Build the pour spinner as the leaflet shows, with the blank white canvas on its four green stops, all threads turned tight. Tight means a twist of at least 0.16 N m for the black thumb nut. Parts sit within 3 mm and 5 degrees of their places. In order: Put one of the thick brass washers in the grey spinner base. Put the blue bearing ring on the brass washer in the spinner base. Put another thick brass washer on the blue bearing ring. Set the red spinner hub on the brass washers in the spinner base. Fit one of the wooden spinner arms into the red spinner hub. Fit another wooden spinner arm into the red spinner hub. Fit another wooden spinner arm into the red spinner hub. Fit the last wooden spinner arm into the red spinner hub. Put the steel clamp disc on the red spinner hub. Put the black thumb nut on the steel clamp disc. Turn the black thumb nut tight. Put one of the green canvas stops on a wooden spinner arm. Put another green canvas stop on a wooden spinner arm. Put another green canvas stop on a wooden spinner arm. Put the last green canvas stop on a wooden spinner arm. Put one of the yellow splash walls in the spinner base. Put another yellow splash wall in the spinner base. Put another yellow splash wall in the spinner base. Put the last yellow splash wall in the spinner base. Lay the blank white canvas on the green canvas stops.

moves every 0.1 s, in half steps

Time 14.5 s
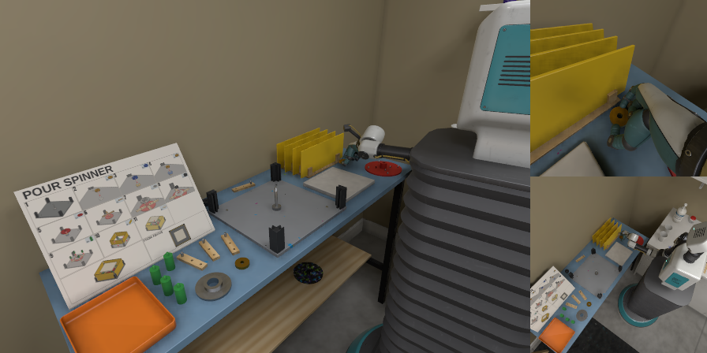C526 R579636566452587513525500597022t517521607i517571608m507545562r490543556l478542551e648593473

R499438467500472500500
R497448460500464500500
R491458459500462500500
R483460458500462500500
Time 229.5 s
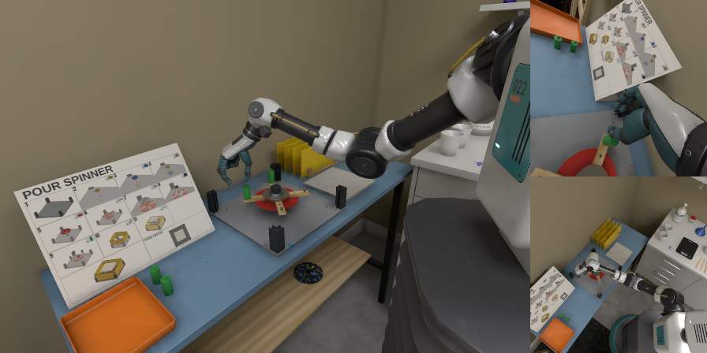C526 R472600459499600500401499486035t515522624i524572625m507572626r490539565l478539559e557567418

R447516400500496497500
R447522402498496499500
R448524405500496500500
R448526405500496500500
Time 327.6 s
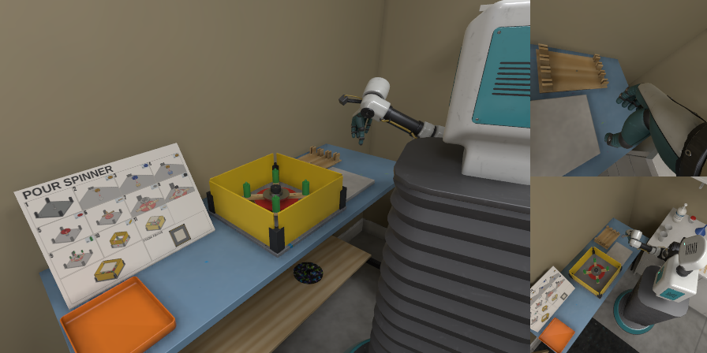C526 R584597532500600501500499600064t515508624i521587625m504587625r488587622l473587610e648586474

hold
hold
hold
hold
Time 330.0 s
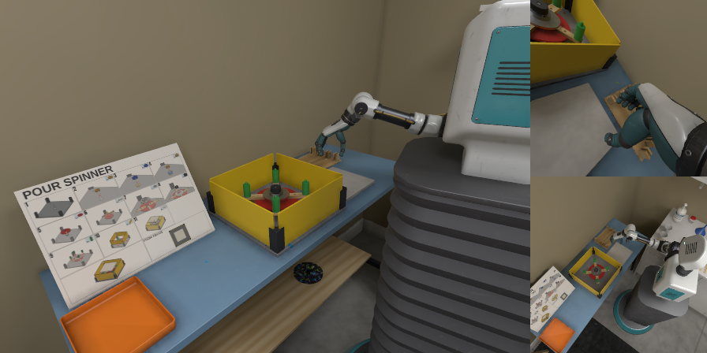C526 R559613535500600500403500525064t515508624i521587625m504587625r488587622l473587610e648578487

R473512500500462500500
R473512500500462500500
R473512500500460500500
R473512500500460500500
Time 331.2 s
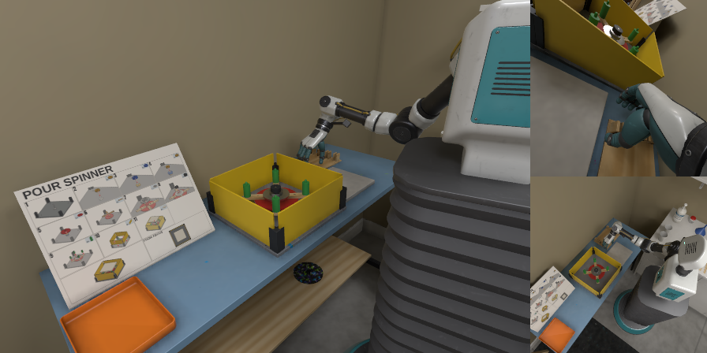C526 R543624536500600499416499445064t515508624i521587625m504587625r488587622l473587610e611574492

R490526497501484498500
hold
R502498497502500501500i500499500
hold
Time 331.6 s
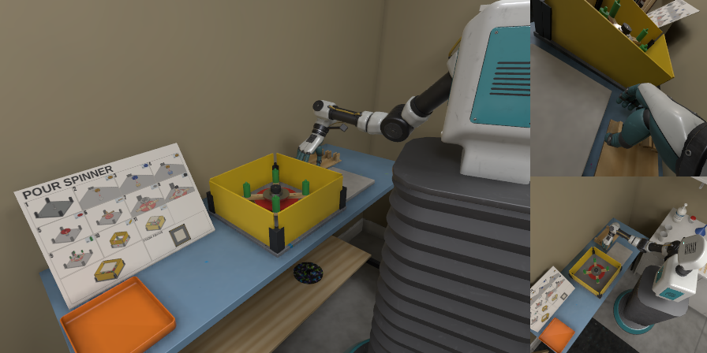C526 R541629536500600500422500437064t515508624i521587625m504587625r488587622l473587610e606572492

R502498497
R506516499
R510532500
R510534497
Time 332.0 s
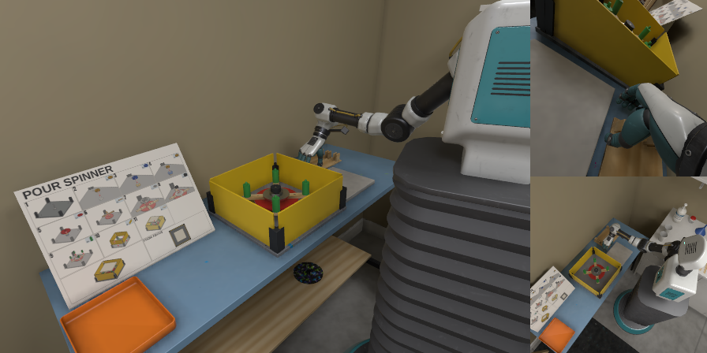C526 R542633537500600500422500438064t515508624i521586625m504587625r488587622l473587610e606572492

R509524491
R520512480
R531502468
R539498459
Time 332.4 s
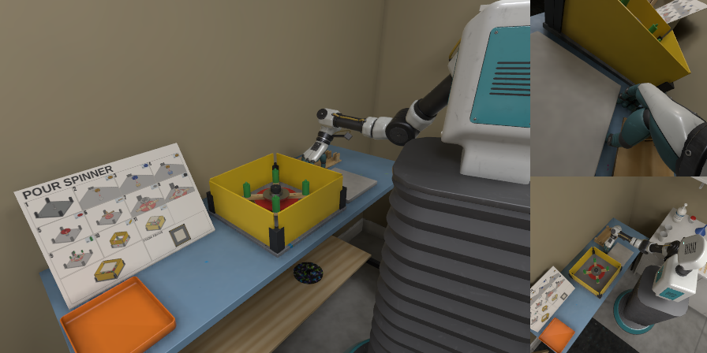C526 R545637534500600500422500438064t514507624i521586625m504587625r488587622l473587610e611576490

R538496458
R538496458
R537496460t501500500
R537498460
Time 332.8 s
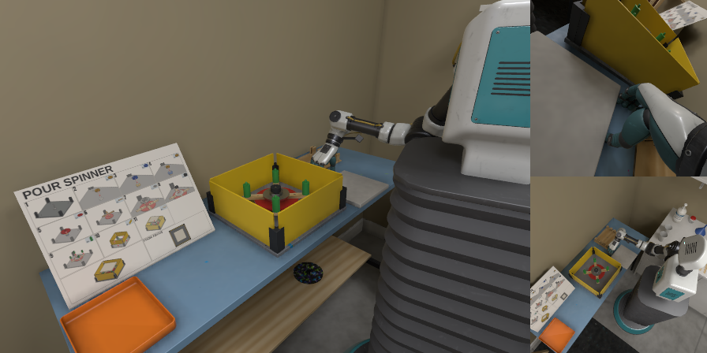C526 R554636525500600500422500438064t514507624i521586625m504587625r488587622l473587610e625581485

R535498462
R537498460
R537496460500498500500t501499500
R537496460
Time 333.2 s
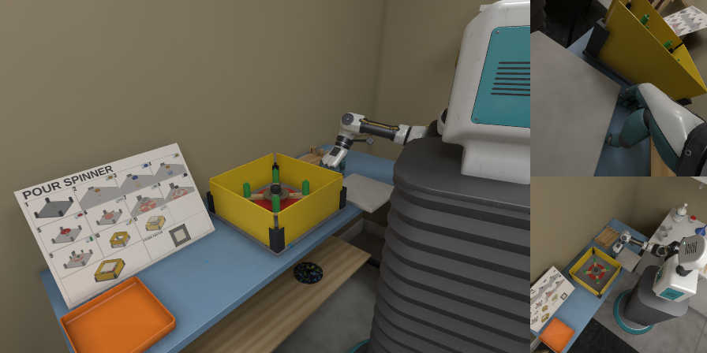C526 R561636517500600500422500437064t515507624i521586625m504587625r488587622l473587610e637583482

R533498462
R520498475t501500500
hold
hold
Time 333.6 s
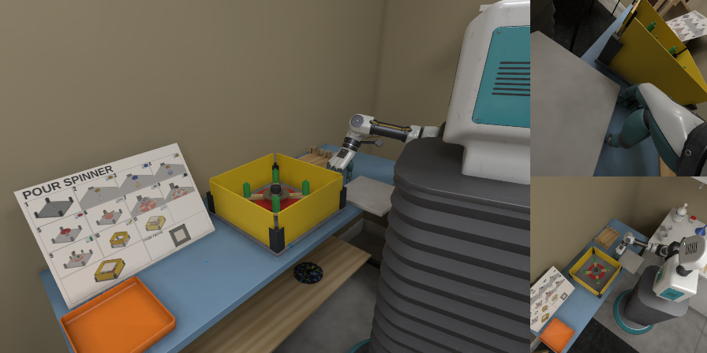C526 R566636512500600500422500437064t515507624i521586625m504587625r488587622l473587610e645583481

hold
Rt499500500
hold
R503496500
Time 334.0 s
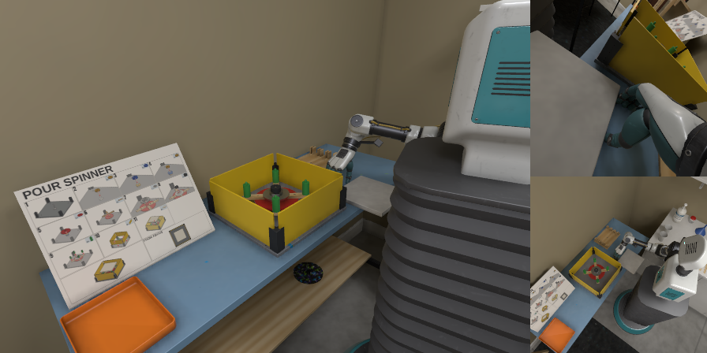C526 R566636512500600500422500437064t515507624i521586625m504587625r488587622l473587610e644583481

R503494500
R503496500
hold
hold
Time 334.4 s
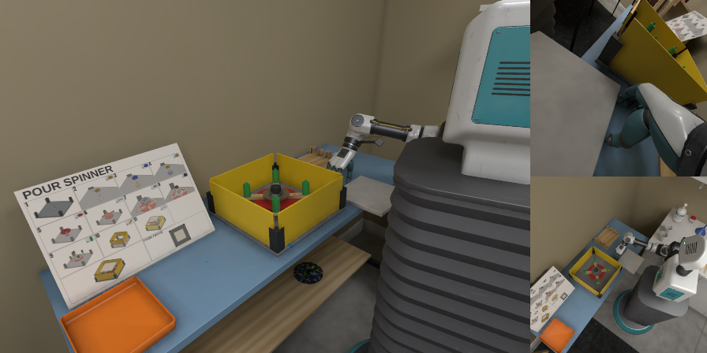C526 R566636512500600500422500437064t515507624i521586625m504587625r488587622l473587610e645583481

R498478499
R498456499
R497430500
R497410500
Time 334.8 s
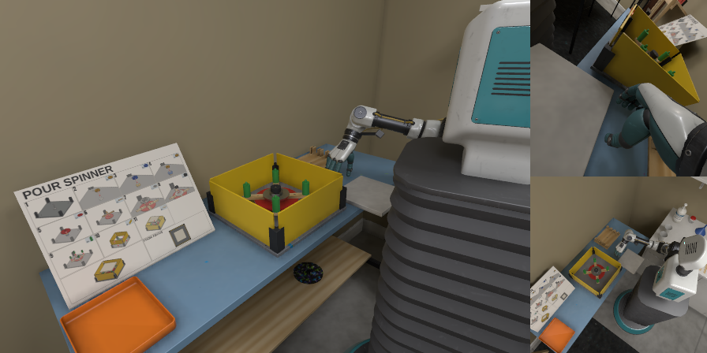C526 R566626513500600500422500437064t515507624i521586625m504587625r488587622l473587610e648580484

R497398500
R498398499
R498398499
R496402499
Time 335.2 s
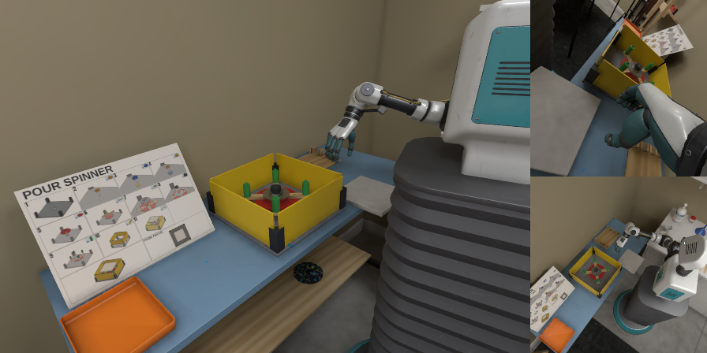C526 R566604513500600501422500437064t515507624i521586625m504587625r488587622l473587610e653570495

R496422499
R498446499
R500472497
R500488497
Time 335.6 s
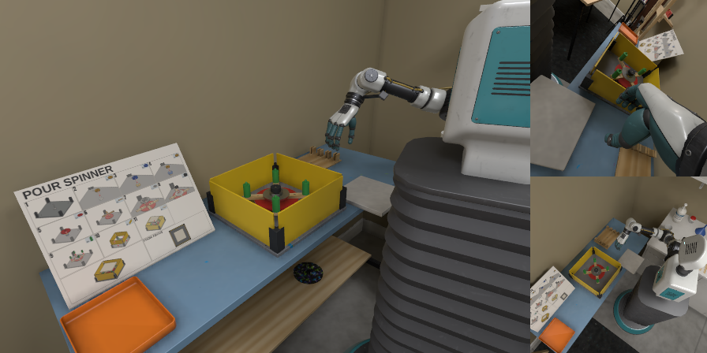C526 R566595513500600500422500437064t515507624i521586625m504587625r488587622l473587610e655562501

hold
hold
B497501502
B488503508
B476507516
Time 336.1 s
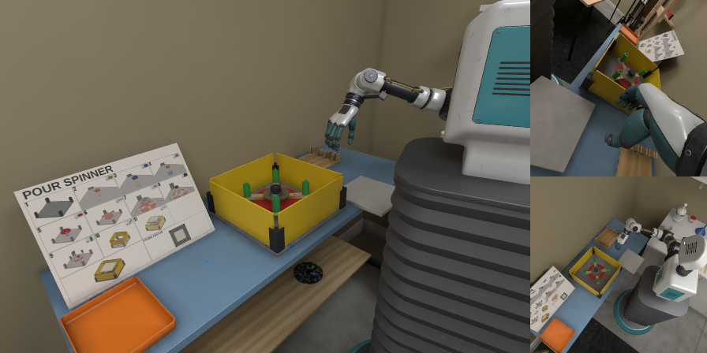C526 R565596512500600500423500436064t515507624i521586625m504587625r488587622l473587610e655562500

B464510524
B453512531
B445514536
B440515539
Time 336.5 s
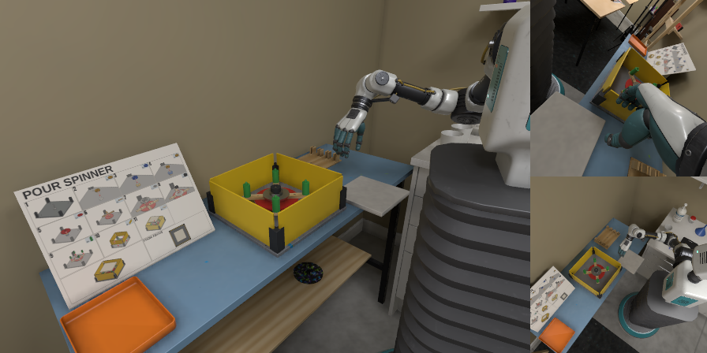C526 R570595493500600500429500430064t515507624i521586625m504587625r488587622l473587610e661561491

B438515540
B439515540
B445514536
B451513532
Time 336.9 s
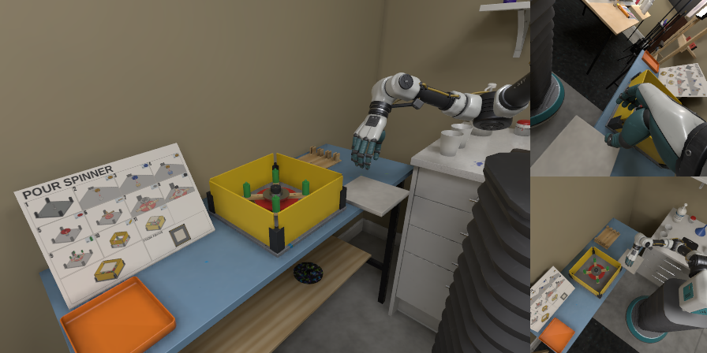C526 R579595469499600500438500422064t515507624i521586625m504587625r488587622l473587610e668562477

B461510526
B472508520
B484504511
hold
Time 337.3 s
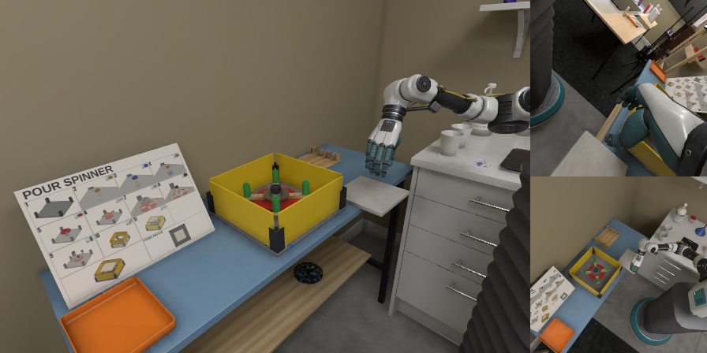C526 R585595457499600500442500418064t515507624i521586625m504587625r488587622l473587610e672563470

hold
hold
hold
hold
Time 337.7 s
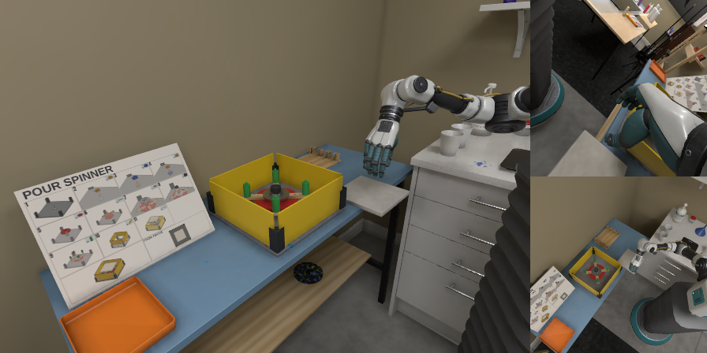C526 R583595458500600500442500418064t515507624i521586625m504587625r488587622l473587610e673562471

hold
hold
hold
hold
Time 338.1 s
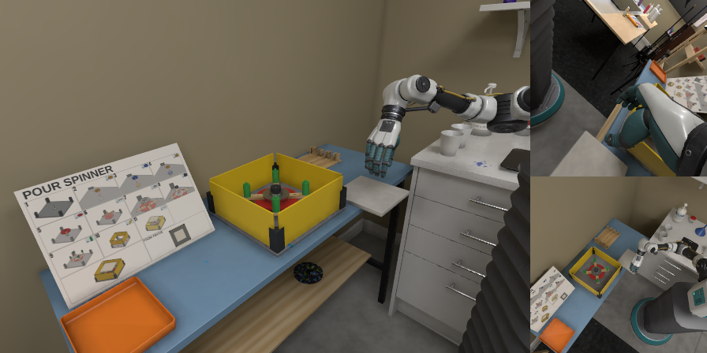C526 R584595458500600500442500418064t515507624i521586625m504587625r488587622l473587610e673562471

R496514505506500505500t500505500i500495500m500495500r500496500l500500499
R496530512516498509500t500512500i500488500m500488500r500488500l500492499
R497548518524496515500t500512500i500488500m500488500r500488500
R500558524530496517500t500511500i500489500m500489500r500488500
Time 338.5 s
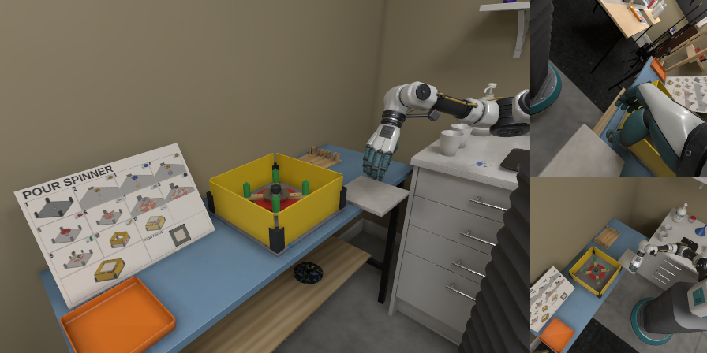C526 R583601461494599510443504418045t515516624i521576625m504577625r488577622l473579610e675565468

R502560528534496518500t500503500i500495500m500495500r500494500l499494499
R506554529537494517500t500502500i500497500m500496500
R510550527539492514500t500503500l500495500
R514544525539490511500i500497500
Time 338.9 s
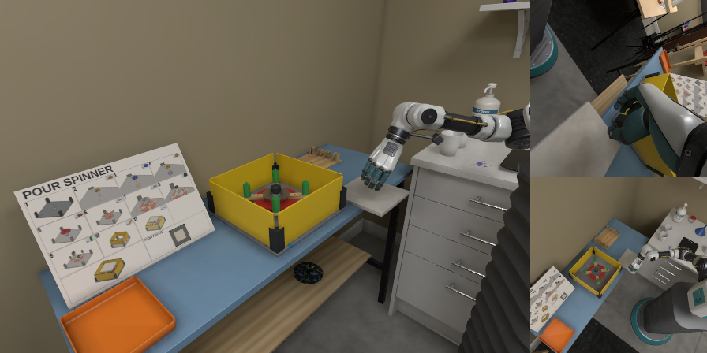C526 R584613468481592534446519418035t515521624i521571625m504571625r488571622l472574609e681572460

R518538523537490510500i500499500
R521532523536490509500
R525528520537488507500i500501500
R526522519538488505500
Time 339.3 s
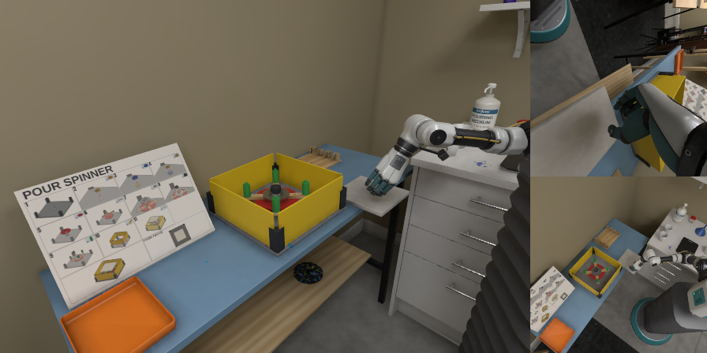C526 R588620474473581553449535421032t515523624i521569625m504570625r488571622l472573609e688577452

R527518517539488504500
R528514513539486501500
R529510511537486500500
R530506510537486497500
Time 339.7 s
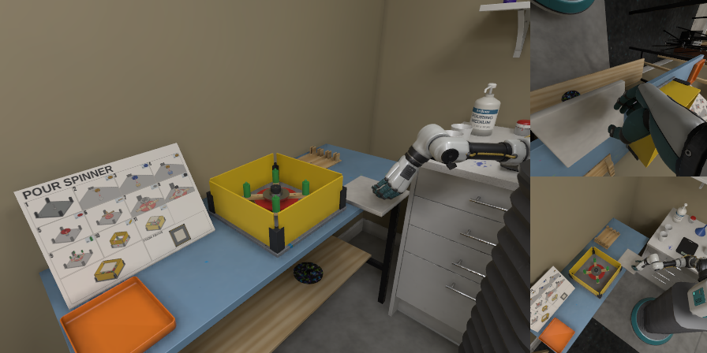C526 R594623478466563570456555429032t515523624i521570625m504570625r488571622l472573609e695579443

R530502507537486497500
R529498504537484497500
R529496501536484494500
R530494500538484493500
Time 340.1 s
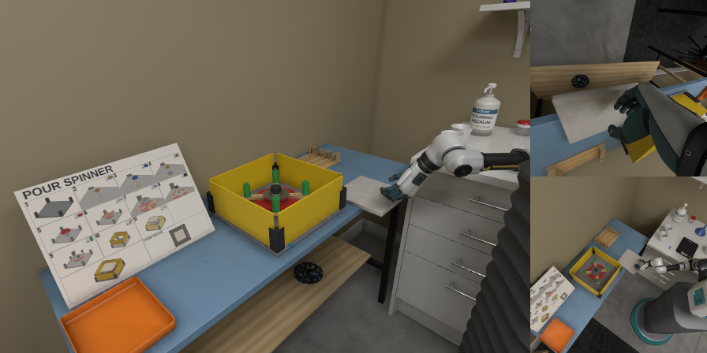C526 R601623480457541581466575444032t515523624i521570625m504570625r488571622l472573609e702580435

R530490497536484492500
R529488494534484490500
R529486491534484490500
R525486489534482490500
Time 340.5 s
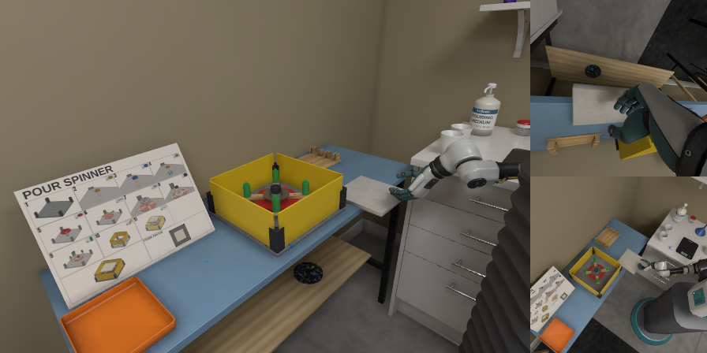C526 R607620480450523583477589461032t515523624i521570625m504570625r488571622l472573609e709580427

R525484486534482488500
R525484483532482486500
R523482482532482486500
R521482481532482486500
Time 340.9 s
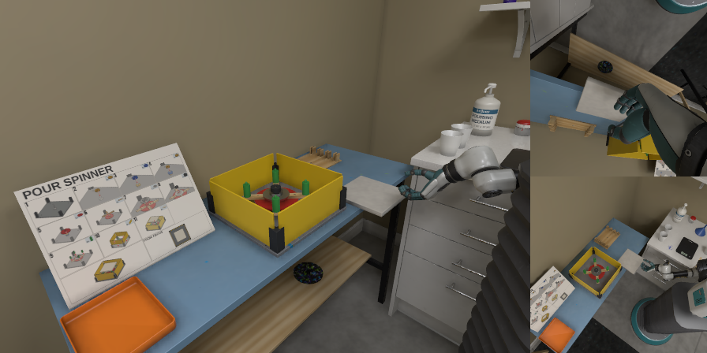C526 R612617476440509579490598481032t515523624i521570625m504570625r488571622l472573609e715578419

R519488481529484487500
R516502482527486487500
R504532491519490491500
R496562499
